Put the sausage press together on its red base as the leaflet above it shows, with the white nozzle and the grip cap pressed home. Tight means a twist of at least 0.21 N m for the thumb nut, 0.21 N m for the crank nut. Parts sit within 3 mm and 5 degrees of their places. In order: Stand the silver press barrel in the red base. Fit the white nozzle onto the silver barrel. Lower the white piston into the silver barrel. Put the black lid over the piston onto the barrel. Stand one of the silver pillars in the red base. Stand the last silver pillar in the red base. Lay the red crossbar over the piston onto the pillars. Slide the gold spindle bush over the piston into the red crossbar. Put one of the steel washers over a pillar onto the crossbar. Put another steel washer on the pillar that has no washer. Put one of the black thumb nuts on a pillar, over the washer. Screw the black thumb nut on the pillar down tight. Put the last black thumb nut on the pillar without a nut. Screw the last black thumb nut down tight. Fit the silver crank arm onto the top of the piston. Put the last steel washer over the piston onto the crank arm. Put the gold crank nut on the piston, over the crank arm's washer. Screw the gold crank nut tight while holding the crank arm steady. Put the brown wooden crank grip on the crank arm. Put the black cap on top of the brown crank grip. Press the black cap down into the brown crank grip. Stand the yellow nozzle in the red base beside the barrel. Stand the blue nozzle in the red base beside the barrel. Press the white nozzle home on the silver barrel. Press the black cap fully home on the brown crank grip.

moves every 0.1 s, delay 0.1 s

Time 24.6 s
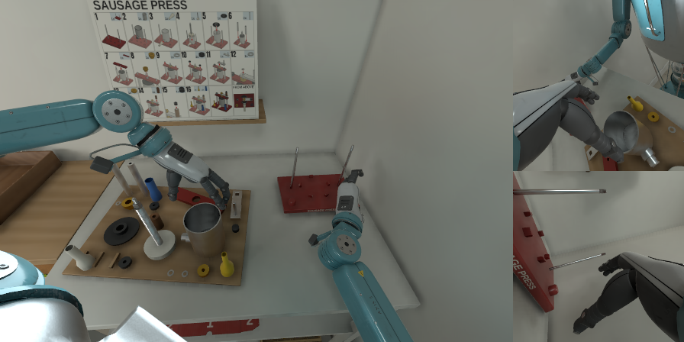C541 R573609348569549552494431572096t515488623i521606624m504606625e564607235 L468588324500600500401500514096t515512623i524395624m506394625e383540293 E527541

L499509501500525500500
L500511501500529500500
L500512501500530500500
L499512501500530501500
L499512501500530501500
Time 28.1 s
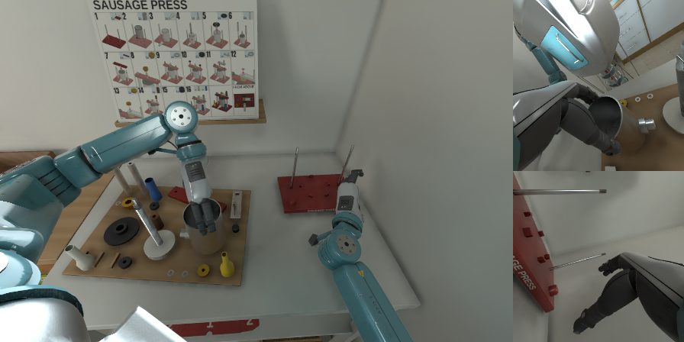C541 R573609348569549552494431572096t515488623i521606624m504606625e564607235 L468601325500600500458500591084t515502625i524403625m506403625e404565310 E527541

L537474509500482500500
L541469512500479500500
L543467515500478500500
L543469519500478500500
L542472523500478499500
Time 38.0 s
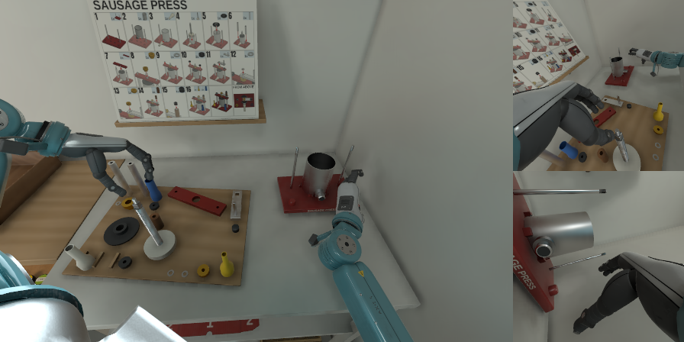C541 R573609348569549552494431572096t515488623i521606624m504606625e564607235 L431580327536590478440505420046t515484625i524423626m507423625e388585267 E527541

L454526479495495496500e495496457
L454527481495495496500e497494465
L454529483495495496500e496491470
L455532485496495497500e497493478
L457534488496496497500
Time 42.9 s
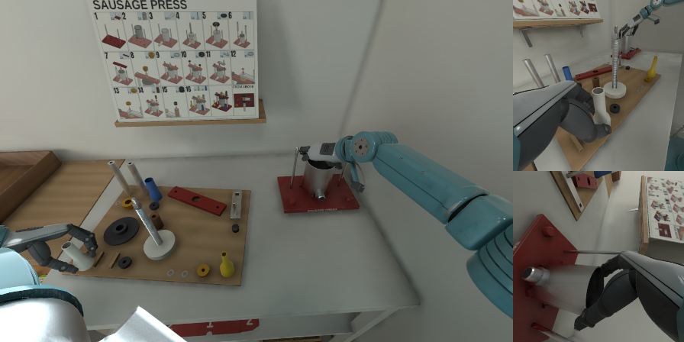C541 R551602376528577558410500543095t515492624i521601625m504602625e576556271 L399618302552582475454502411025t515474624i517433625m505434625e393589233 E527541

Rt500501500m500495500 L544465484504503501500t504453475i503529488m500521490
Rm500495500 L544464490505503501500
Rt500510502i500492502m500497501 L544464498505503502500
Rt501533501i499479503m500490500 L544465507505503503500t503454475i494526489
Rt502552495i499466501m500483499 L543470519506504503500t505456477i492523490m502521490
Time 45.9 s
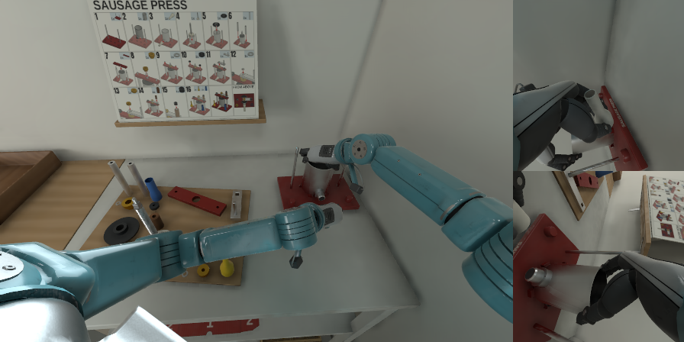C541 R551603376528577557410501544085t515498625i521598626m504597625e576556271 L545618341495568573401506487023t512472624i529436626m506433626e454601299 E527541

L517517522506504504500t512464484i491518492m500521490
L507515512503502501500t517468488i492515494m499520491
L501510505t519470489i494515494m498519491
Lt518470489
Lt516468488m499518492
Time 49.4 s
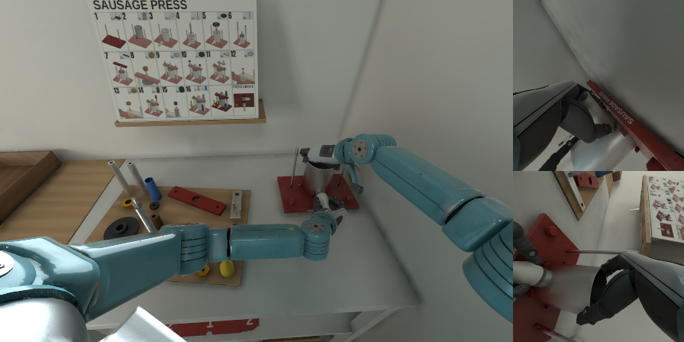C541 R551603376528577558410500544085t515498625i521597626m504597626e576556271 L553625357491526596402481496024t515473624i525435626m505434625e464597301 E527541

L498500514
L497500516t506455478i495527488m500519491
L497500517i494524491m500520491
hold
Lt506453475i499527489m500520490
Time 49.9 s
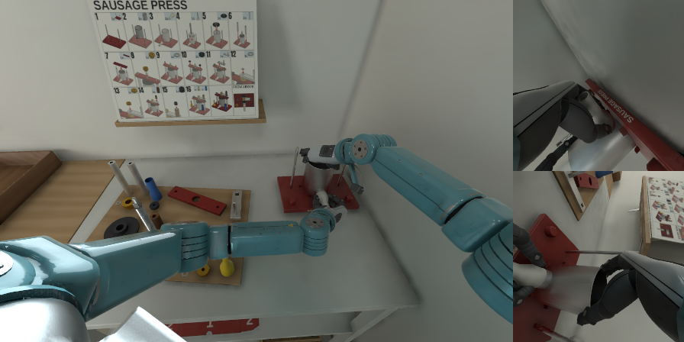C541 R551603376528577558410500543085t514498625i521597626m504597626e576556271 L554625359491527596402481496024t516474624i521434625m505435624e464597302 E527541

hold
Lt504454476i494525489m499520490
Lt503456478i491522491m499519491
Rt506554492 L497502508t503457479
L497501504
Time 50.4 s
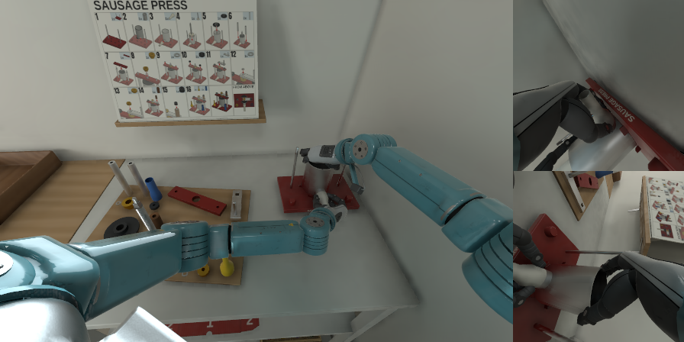C541 R551603376528577558410500543085t514498625i521598626m504597626e576556272 L554625359491527596402481496024t517474624i525435626m506435624e464597302 E527541

R499500501500500500500 L498501501
L499501498
hold
L500500498
R500501501
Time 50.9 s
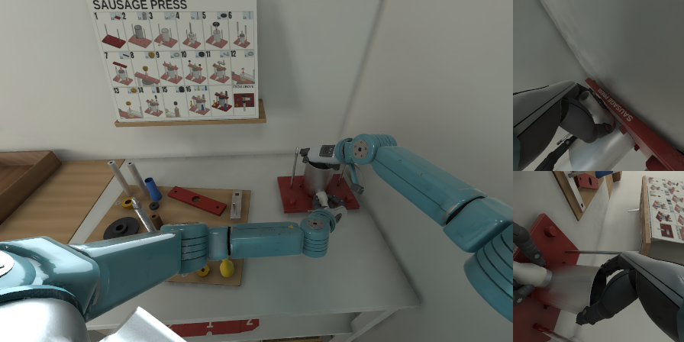C541 R551603376528577558410500543085t516498625i521597626m504597626e577556271 L553625358490526596402481495024t517473624i526435626m506434625e464597301 E527541

hold
Lt504458480m499519491
Rt503542497i498474501m500484499 L501501499t503467487i495518494m499515494
Rt501514501i499491501m500495500 L501501500t501488497i498506498m500505498
Rt500499500i500501500m500501500 Lt501501500i500499500m501500500
Rt500499500i500502500 L500500501t501501500i501499500m501498500
Rt500499500i500502500m500502500 Lt501501500i501498500m501498500
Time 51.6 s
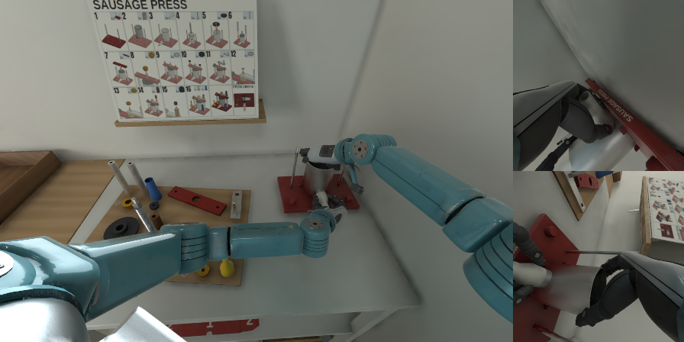C541 R551603376528577558410500543089t515495624i521599626m504598626e576556271 L553625358491526596402481495027t516476624i526433626m506434625e464597301 E527541

Rt501499500i500502500m500503500 Lt500501500i500498500m500497500
Rt501496499i500503499m500507500 Lt500505499i500494499m500494500
Rt500494499i500504499 Lt499510499i498490499m500487500
Ri500504499m500505500 L500500500t499509500i498490500
Lt499505500i498493500m500495500
Lt499501501i499498500
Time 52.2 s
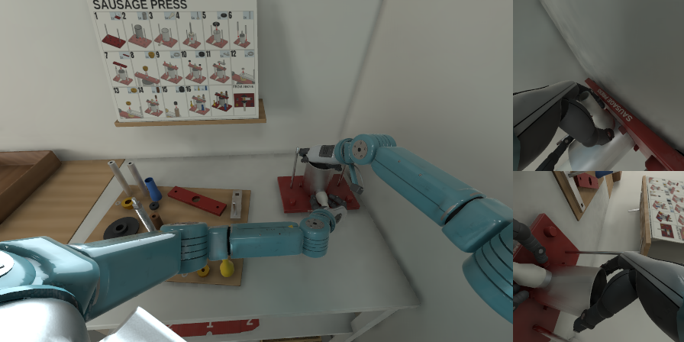C541 R551603376528577558410500543096t515488623i522604625m504605626e576556271 L553625358490526596402481495046t516484624i525424625m506421625e464597301 E527541

Ri500501499 Li499500500
hold
Rm500500499e497506499
hold
Ri499503499e496510499
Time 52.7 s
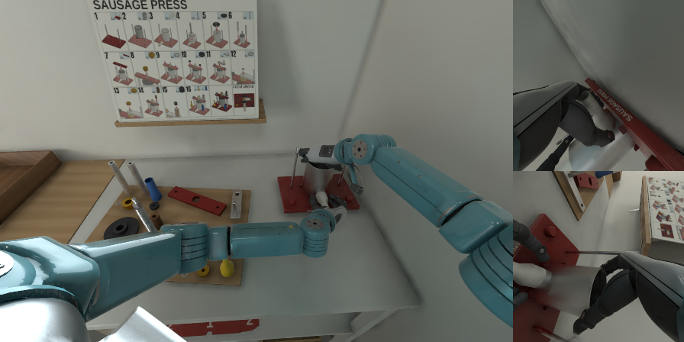C541 R551603376528577558410500543096t515487623i522603625m504606625e576557271 L553625358490526596402481495049t515485625i524422625m506421625e464597301 E527541

Ri499504499
hold
Ri500502499
Ri500501500
hold
hold
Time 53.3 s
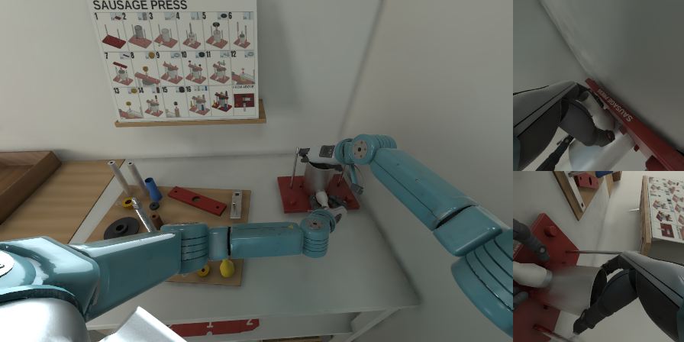C541 R551603376528577558410500543096t515487623i521605624m504606625e575560270 L553625358490526596402481495049t515485625i524422625m506421625e464597301 E527541

L500494497
L501486492499500500500t500497500i500503500m500502500
L503478482498499499500t500495500i500505500m500504500
L505472473496498498500t500495500i500505500m500504500
L506468464493497498500t500495500i500505500m500504500
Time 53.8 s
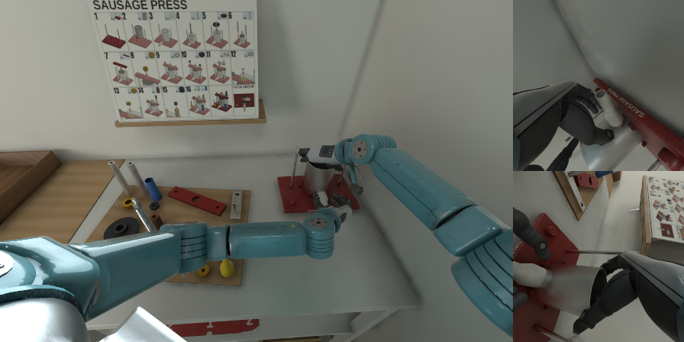C541 R551603376528577558410500543096t515487623i521606624m504606625e575560270 L554619352490528595402482495043t515482625i524425626m506424625e464597301 E527541

L506465460492497497500t500495500i500505500m500504500
L505465457491496496500m501504500e518499493
L503465457491495496500t500499500i500501500m500500501
L500463459490495496500t501492498i500505499m500503499
L498464463489496496500t500499500i500501500m500502500e523495493
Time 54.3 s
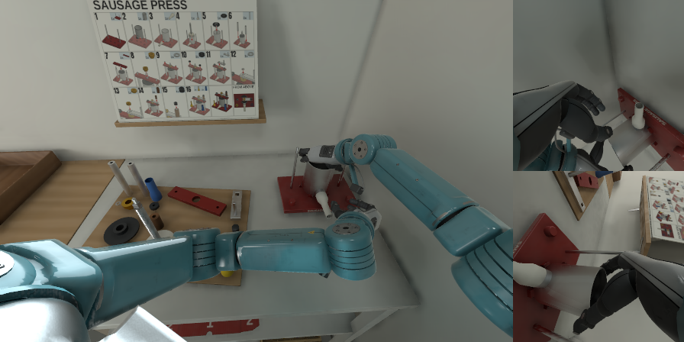C541 R551603376528577558410500543096t515487623i521606624m504606625e575560270 L556601331486544589401487491033t515477625i524430625m506428625e472597298 E527541

L498477477493497498500t500495499i500503499m500503499e515494499
L499492492t499502501i500498501m500501501
L500500500500499500500i500498500
hold
L500500500t500501500
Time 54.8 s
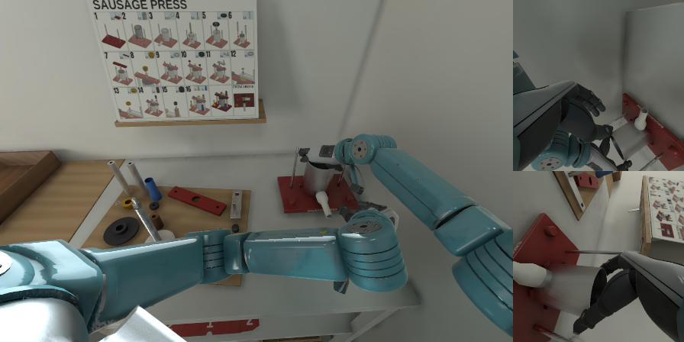C541 R551603376528577558410500543096t515487623i521606624m504606625e575560270 L556593322485551585401489489029t515475625i524431625m506431626e478595296 E527541

Le499490513
L500500500e498479525
L500500501e498473529
Le499472527
Le500471524
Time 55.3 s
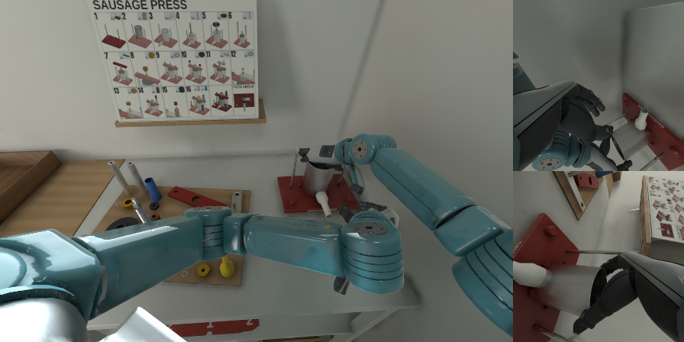C541 R551603376528577558410500543096t515487623i521606624m504606625e575560270 L556593322485551585401489489030t515475624i524431625m506431626e477588304 E527541

Le501469522
Le501475516
hold
hold
hold
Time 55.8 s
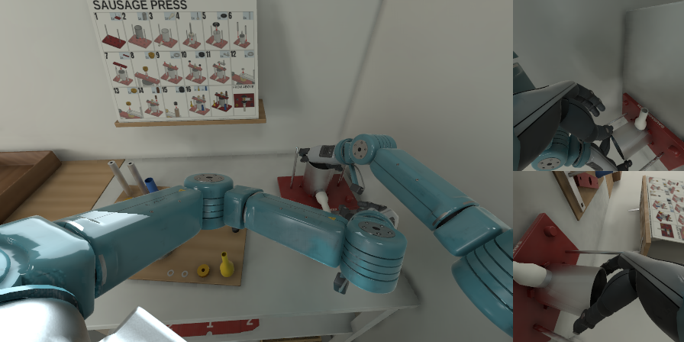C541 R551603376528577558410500543096t515487623i521606624m504606625e575560270 L556593322485551585401489489030t515475624i524431625m506431626e477576314 E527541

L492483488494498498500
R500498500 L483466477488495495500
R500492500 L473460478485494494500e502492503
R500485500 L465463487485494494500e493484512
R498478502500501501500e505485502 L457468499485493494500e478472524
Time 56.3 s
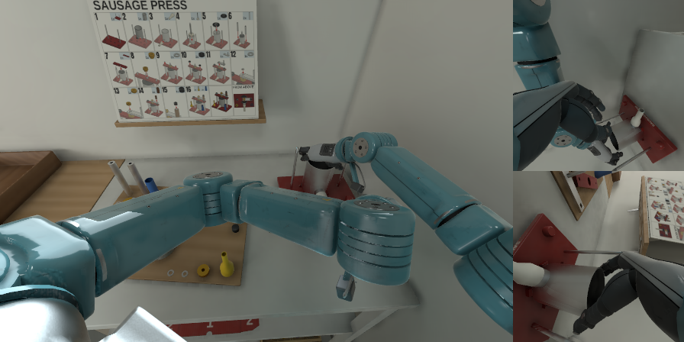C541 R551601376528577558410500543096t515487623i521606624m504606625e575559271 L547581314484566574401494484030t515475624i524430625m506431626e478574314 E527541

R495475505501502503500t500503501i500493501m500496500e503481504 L452474508485493494500e463466529
R488475510504504507500t500508501i500488501m500491500e496482505 L449481516486493495500e448469528
R481480513505506510500t500511501i500485501m500487500e490487505 L448488520486494495500e435473521
R475489509505505508500t500511500i500487500m500487500e490493504 L448494523487494495500e424475514
R471498501503503505500t500512500i500488500m500487500 L449500525487494495500e418478503
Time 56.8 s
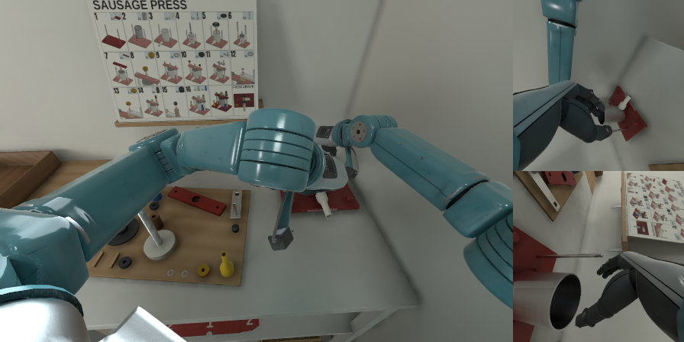C541 R545589380524576560414488549083t515497624i521592625m504596625e574551272 L522571320485584553403499474030t515475624i524430625m506431626e456560326 E527541

R467509488500500501500t500513500i500488500m500488500 L451505525488495496500e418489492
R464518478498498497500t500514500i500488500m500488500 L451510525488495496500e424499480
R465525475499499498500t500512500i501495500m500488500 L451515523489495496500e427505472
R468527478501502502500t500510500i501495500m500495500 L451518520490496496500
R476526484504506509500t500503500i500497500m500496500 L451520515491496496500
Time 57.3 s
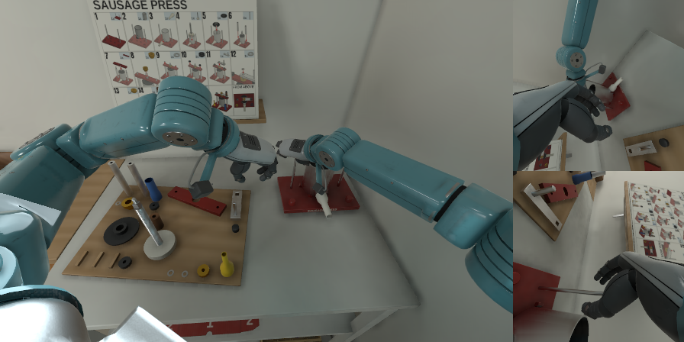C541 R527597372524576561414488549048t515515624i521577625m504577625e575552272 L495576331489594532406501466030t515475624i524430625m506431626e414555320 E527541

R484520491507508513500t500503500 L453519510491496496500
R492512496506506510500i500498500 L470512504
Rt501511498i500492498m500496499 L489504501
Rt500502500i500498500m500499500 L500501501
Rt500499500i500502500
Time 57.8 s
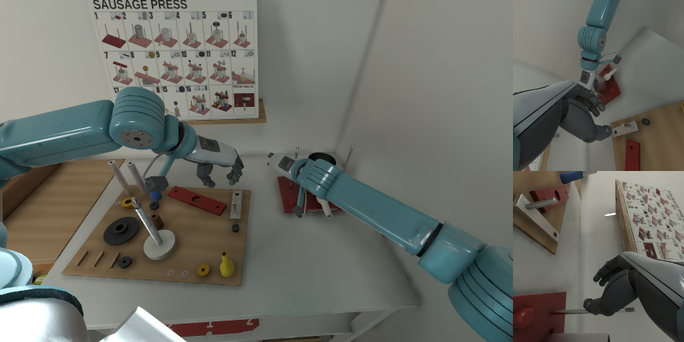C541 R521604369519574564421472555035t516523624i521570624m504573625e575566268 L480582334493597523408502462030t515475624i524430625m506431626e391548303 E527541

hold
hold
hold
Le501509500
Le504516501
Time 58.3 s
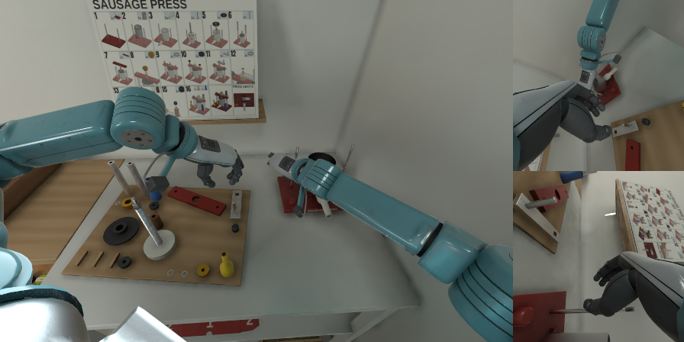C541 R521604369519574564421472555040t515519624i521574625m504574625e575566268 L480582334492597523408502462030t515475624i524430625m506431626e391548303 E527541

Le506520501
Le507523501
Le509526501
Le512530501
Le515533500
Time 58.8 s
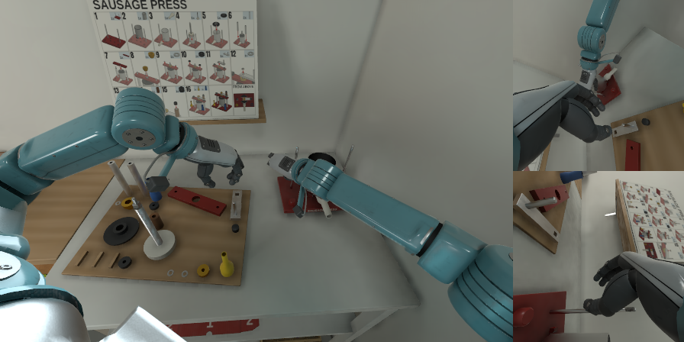C541 R521604369519574564421473555040t515519624i521574625m504574625e575566268 L480583334492597523408502462030t515475624i524430625m506431626e394559303 E527541

Le519535500
Le523536500
Le517525500
hold
hold
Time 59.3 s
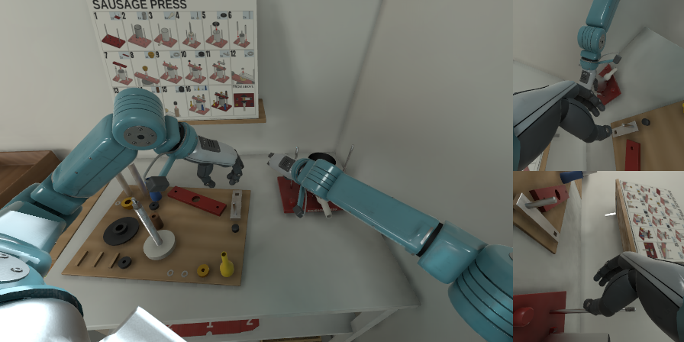C541 R521604369519574564421473555040t515519624i521574625m504574625e575566268 L480583334492597523408502462030t515475624i524430625m506431626e403576303 E527541

hold
hold
R499505495504506509500e503521490 L479504498496498499500
R499510489509512518500e504543478 L459506495493497497500e465498463
R500509483513514523500e500556468 L449500490492497497500e470505458
R503505480514515523500e491562460 L449491488493497497500e483512464
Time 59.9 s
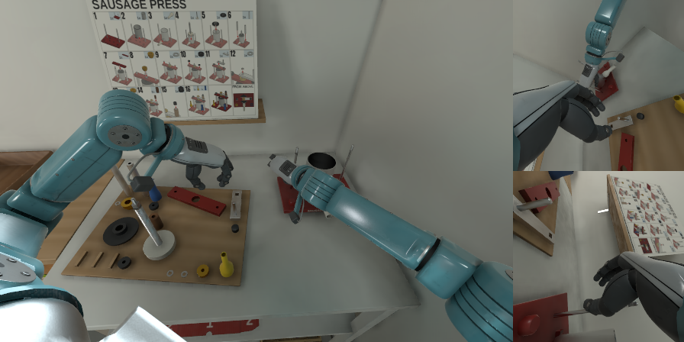C541 R521606367515573567430460559040t515519624i521574625m504574625e576574264 L472584333494598518409502460030t515475624i524430625m506431626e395575296 E527541

R507503478513516524500e479563453 L450485487493497498500e492514472
R510503476513517524500e471556450 L449484486493497498500e493509476
R510502474514517523500e471543453 L450487485493497498500e487500472
R510503473513516522500e475531460 L452493485494498499500e483495469
R509502474513516523500e483521469 L463498489495499500500e486494473
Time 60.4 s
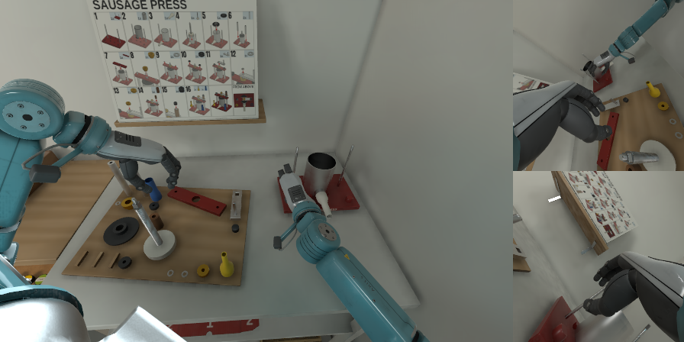C541 R524607355507560580474424559040t515519624i521574625m504574625e567603242 L445578325499600505411502455030t515475624i524430625m506431626e389581279 E527541

R508502475514516523500e488514477 L476502493496499500500e490495480
R506502476513515523500e492509484 L488502497498499500500e494497488
R506501477512514521500e493506489
R505501482510511516500e495502495
R503501488507508511500e499500500
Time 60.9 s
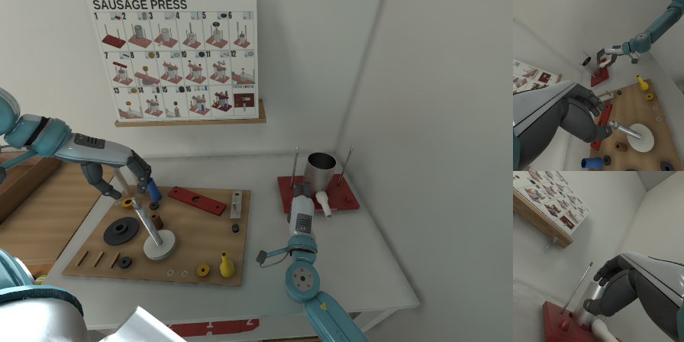C541 R529608343509544590523412541040t515519624i521574625m504574625e561610230 L434578321500600501412501453030t515475624i524430625m506431626e384579269 E527541

R501501494503504506500e501499502
hold
hold
hold
L499500500
L497500499 B500500498
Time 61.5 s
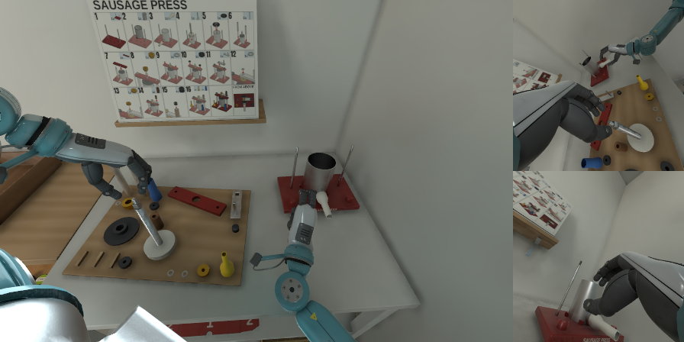C541 R529608339511539591535412534040t515519624i521574625m504574625e561610230 L434578321500600501412500453030t515475624i524430625m506431626e384579270 E527541

L494500497500499500500 B501499495
L492500495500498500500 B501499492
L491500494500497500500 B502498490
L488500493500497500500 B502498487
L485500492500497500500 B502498485
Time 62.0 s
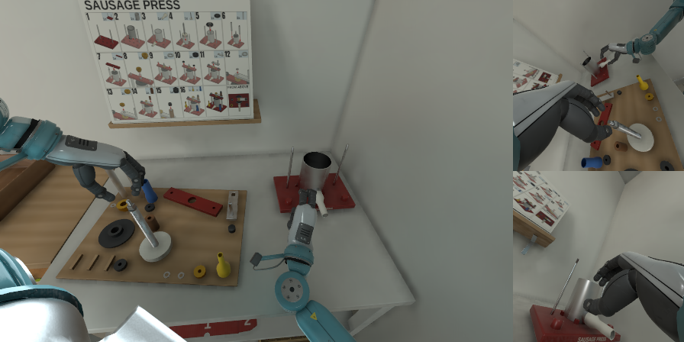C541 R529608339510539591535412534040t515519624i521574625m504574625e561610229 L431578320500600501413500451030t515475624i524430625m506431626e385581268 E527541

L484500491500497500500 B503498483
L482500489499496500500 B503497482
L481500488499496500500 B503497480
L480500487500496501500 B503497479
L480500486500495501500 B504497478
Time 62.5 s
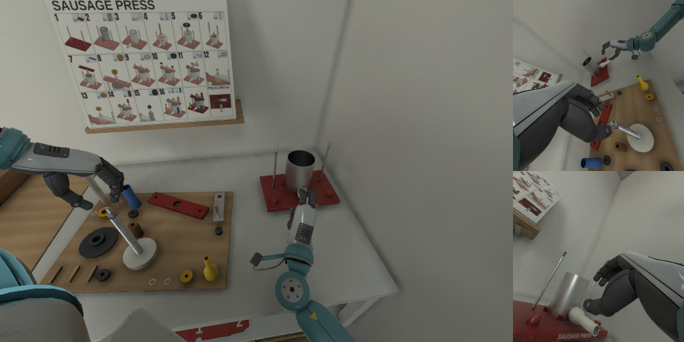C541 R529608339510539591535412534040t515519624i521574625m504574625e561610230 L422578314501600500416501445030t515475624i524430625m506431626e387585261 E527541

L480500486500495500500 B504497478
L480500486500496500500 B503497478
L480500485499496500500e499500481 B503497478
L481500485499495500500e497496477 B503497478
L483500486500495500500e498496477 B503497479
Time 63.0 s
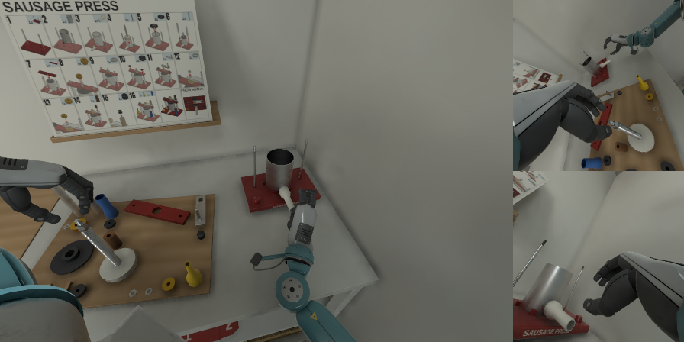C541 R529608339510539591535412534040t515519624i521574625m504574625e561610230 L411578306501600500421501438030t515475624i524430625m506431626e388587254 E527541

L484500486500496501500e499497480 B503497481
L485500487500497501500e499497482 B503497483
L486500488500497500500e500497484 B503498484
L488500490500497500500e501498486 B502498486
L490500492500497500500e501498489 B502498489
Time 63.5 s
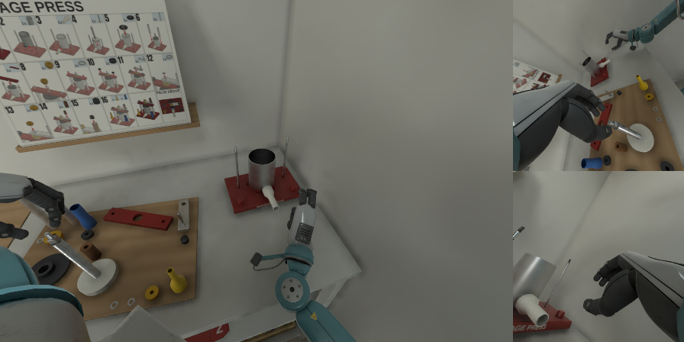C541 R529608339510539591535412534040t515519624i521574625m504574625e561610230 L402578299500600501426501433030t515475624i524430625m506431626e388585243 E527541

L493500493e500498491 B502499491
L495500495500499500500 B501499493
hold
L499500498 B500500499
hold
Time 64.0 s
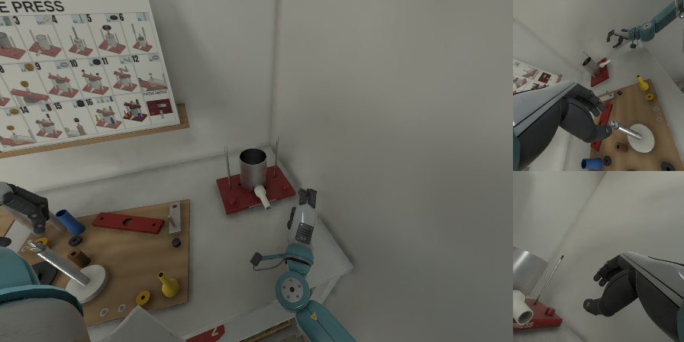C541 R529608339510539591535412534040t515519624i521574625m504574625e561610230 L399577296500600501428501431030t515475624i524430625m506431626e388585239 E527541

hold
hold
L500500500
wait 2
E505500
E523501
E550502
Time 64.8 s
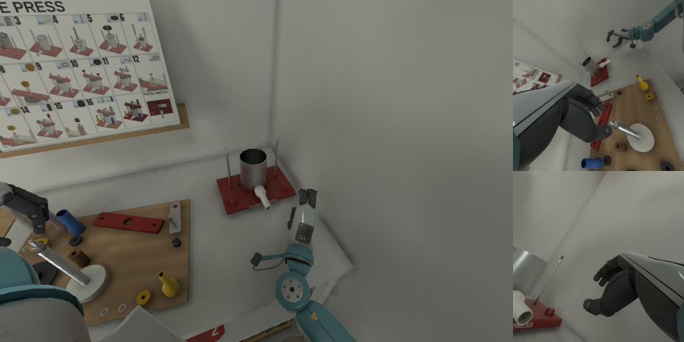C541 R530608339511539591535412533040t515519624i521574625m504574625e561610229 L399578296500600501428501431030t515475624i524430625m506431626e388585239 E527541

E570503
E572504
E552503
hold
hold
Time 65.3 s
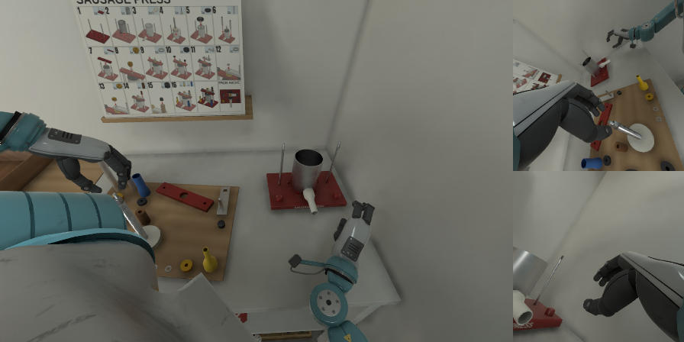C542 R563607325538539584543412521040t515519624i521574625m504574625e559609211 L425577324500600501410501456030t515475624i524430625m506431626e397584273 E545542

hold
hold
hold
hold
L500509500e499500489
L500520499e499500478
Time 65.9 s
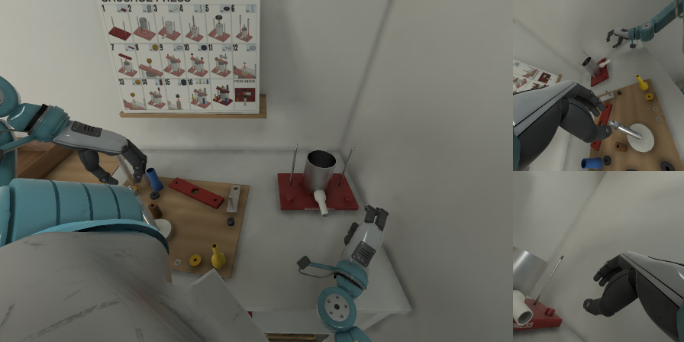C542 R567607323542539582544412520040t515519624i521574625m504574625e559609209 L429577327500600501408501460030t515475624i524430625m506431626e399584277 E547542

L500528499e498498469
L500530500t500497500i500502500m500503500e498496470
L500525500500500500500t500491500i500508500m500509500e499496477
L500517500t500489500i500511500m500511500e500498485
L500508500t500495500i500510500m500506500
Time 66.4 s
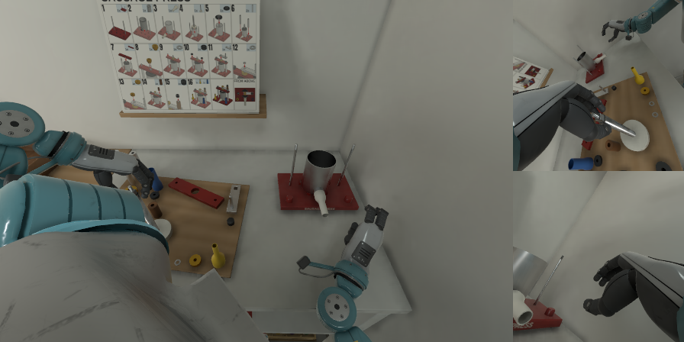C542 R567607323541539582544412520040t515519624i521574625m504574625e559609209 L429591327500600500408500460021t515471625i524435625m506436626e398583264 E547542

L500503500t500501500i500505500m500504500
Lt501496499i499500500m500502499
Lt501490497i499501499m500504498
Lt501487496i499502498m500504497
Lm500504498
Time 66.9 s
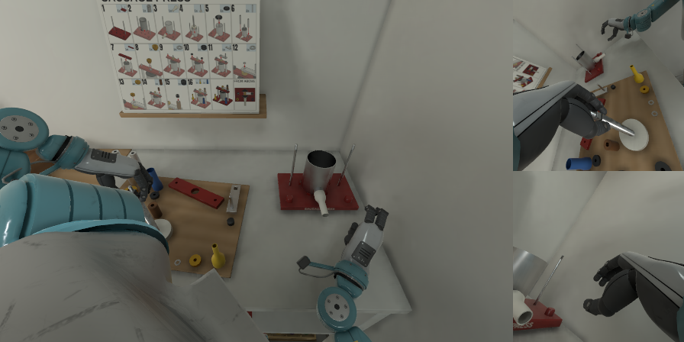C542 R567607323542539582544412520040t515519624i521574625m504574625e559609209 L429592327500600500408500460011t515467624i523440625m506441625e399583262 E547542

Li499505498m500505498
Li499506499m500506498
Lt500490497
Lt500489497
L500499500
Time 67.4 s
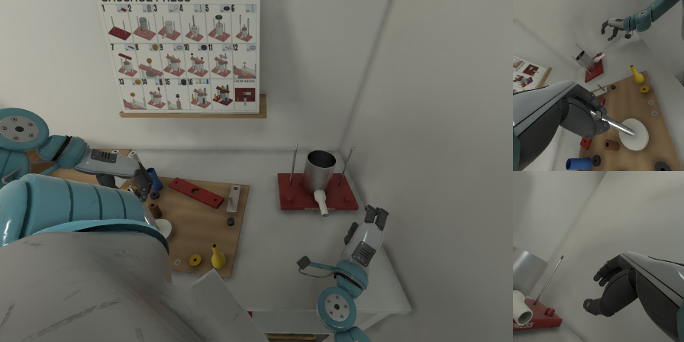C542 R567607323542539582544412520040t515519624i521574625m504574625e559609209 L429592327500600500408500460010t515466624i523440625m507442625e399583262 E547542

L500495500t501488497
L500490500t501487496
L500487500t501486495i499507497m499507497
L500488499t501485495
L500491499
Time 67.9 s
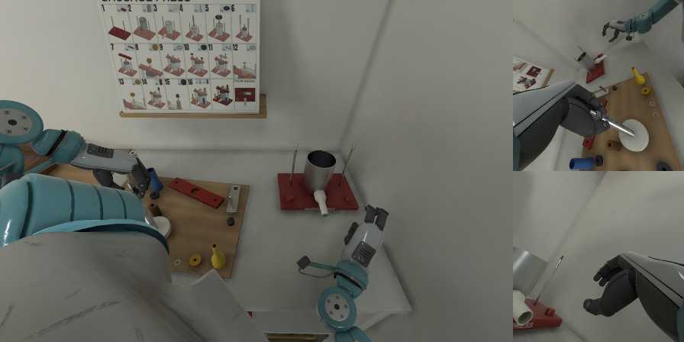C542 R567607323542539582544412520040t515519624i521574625m504574625e559609209 L429589327500600500408500460010t515465624i524440625m506442625e398582263 E547542

L500495500
hold
hold
R500499500 L500498500
R500494500e491497497 L500493500e497492499
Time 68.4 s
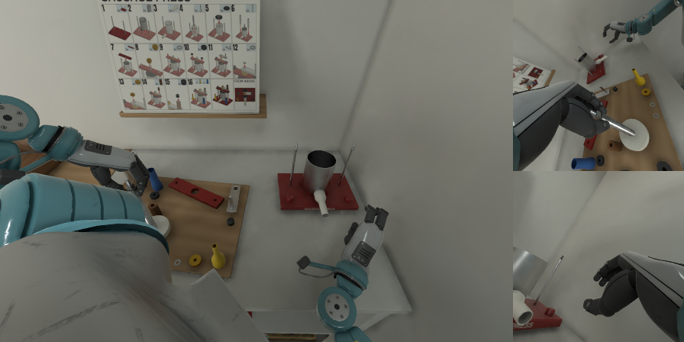C542 R567607323542539582544412520040t515519624i521574625m504574625e559609209 L429587327500600500408500460009t515465624i524440625m506442625e397581264 E547542

R500486500e483490495 L500485499e495483498
R499481499e482483495 L499480499t500486496e495477498
R499482499e486482497 L500481499e496478499
R500489500e490487498 L501487500e497484500
Re494495499 L501494501
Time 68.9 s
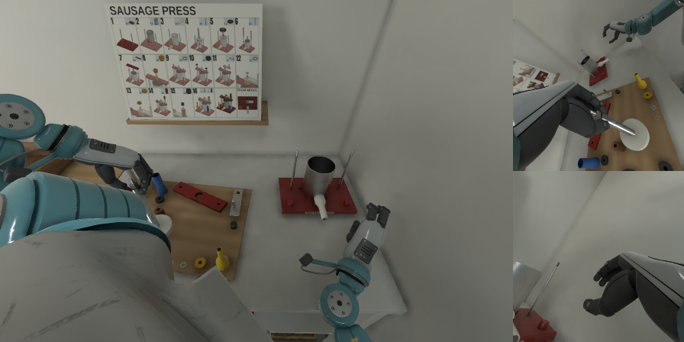C542 R568607325542539582544412520040t515519624i521574625m504574625e554611209 L431587328500600500408500460009t515465624i524440625m506442625e397580265 E547542

R501500500
hold
hold
hold
R500495500e498496499 L500494500e498495501
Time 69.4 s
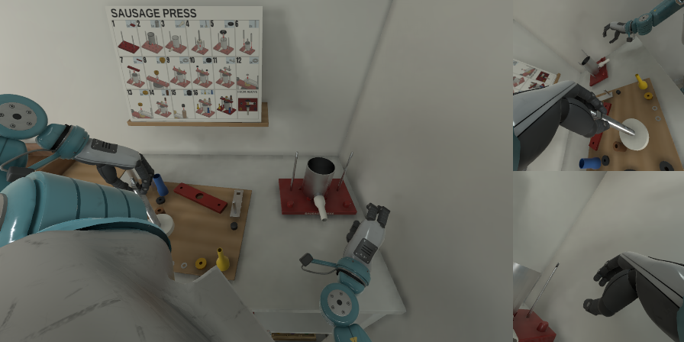C542 R568607325542539582544412520040t515519624i521574625m504574625e552611209 L431587329500600500408500460009t515465624i524440625m506442625e396580265 E547542

R500487500e497488499 L500486500e497487500
R499479499e496481499 L500479499e496480501
R500477499e496478499 L500477499e496478501
R501480500e497478500 L500478499e497479501
R501486500e499481500 L500484500e499484501
